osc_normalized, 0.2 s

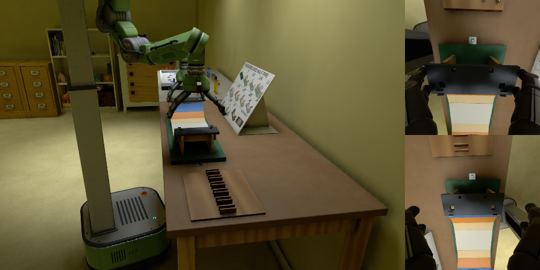R 240 -500 940, 0 -2 -100, -97 25 0, 126, tips 19 -96 131, 18 96 132, -18 96 133, -18 -96 132. L 343 -116 895, 0 0 -100, 97 -25 0, 126, tips 19 85 139, 18 -87 139, -18 -86 139, -18 86 139. Base. Camera -133 -1400 1259, 37 85 -37, 92 -40 0

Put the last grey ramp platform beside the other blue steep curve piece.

[0.000, 0.000, 0.000, 0.000, 0.000, 0.000, -1.00, 0.000, 0.000, 0.000, 0.000, 0.000, 0.000, 0.000, 0.000, 0.000, 0.000, 0.000, 0.000, -0.004, 0.000, -0.032, 0.000, 0.000, 0.000, -1.00, 0.000, 0.000, 0.000, 0.000, 0.000, 0.000, 0.000, 0.000, 0.000, 0.000, 0.000, 0.000, 0.000, 0.000, 0.000]
